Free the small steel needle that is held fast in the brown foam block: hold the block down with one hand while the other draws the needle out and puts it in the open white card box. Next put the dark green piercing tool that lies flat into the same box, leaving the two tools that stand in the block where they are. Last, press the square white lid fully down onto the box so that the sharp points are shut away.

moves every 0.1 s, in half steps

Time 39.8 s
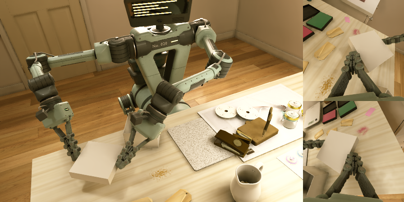C535 R432631372537577448410543500000e370604477 L470631363438567459424462552000e557609454

R524442521500496498500 L515442527500498500500
R533450535500494498500 L525448543500498502500
R545464549500494500500 L537464559500496502500
R553480557500492500500 L545480569500494500500
R556490563500490498500e495506514 L549490575500494502500
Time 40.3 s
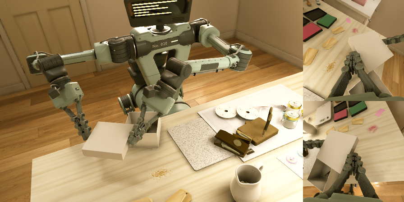C535 R442622384539577449410543495000e370604478 L480622377441567455421463548000e575605457

R557496565500490498500e495506514 L549496577502494501500
R557500565500490498500e495504512 L549500577502494500500
R557498565500490498500e496502507 L549498577502494500500
R557498565502490500500e500502502 L549500577502494501500
R556500561502492500500e499500496 L547500575502494501500
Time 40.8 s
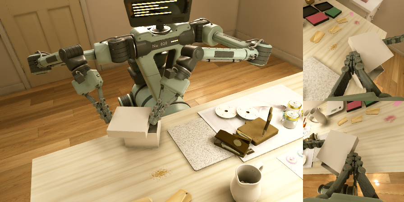C535 R456621402543577452410543488000e369605481 L495621397444567450417462542000e598605466

R548506554500492498500e500500500 L540504564502496501500
R539512542500492498500e499502502 L531512550502498500500
R524520525 L516520531502498500500
R513522511 L503524514
R505514503 L497516505
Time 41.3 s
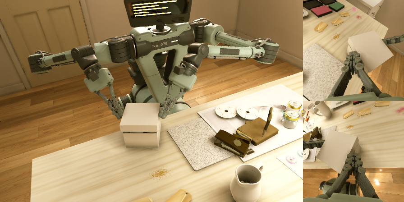C535 R463625409544577454411543485000e368605483 L501626406446567449416462539000e608608473

R504506501
hold
hold
R502510501 L495508503
R502520501 L495520503
R504528501 L494528501
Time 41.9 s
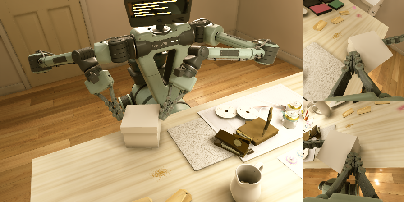C535 R463628410545577454411543485000e368605484 L501628406446567449416462539000e608609473

R504530499 L496530501
R502528501 L495528503
R502522501 L495524503
R504514501
L494504501
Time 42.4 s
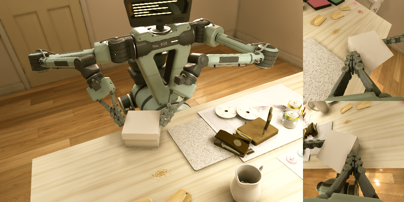C535 R463634410545577454411543485000e368605487 L501634406446567449416462539000e609613474

L494500501
hold
hold
hold
R496496499 L502496501
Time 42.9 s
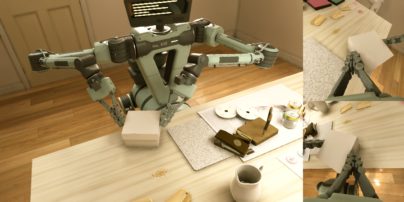C535 R462634410545577454411543485000e368605487 L501634406446567449416462539000e608613474

R488488501 L510488500
R487474499 L514474497
R494462499 L508462498
R508460500 L494460499
R520468497 L482468502
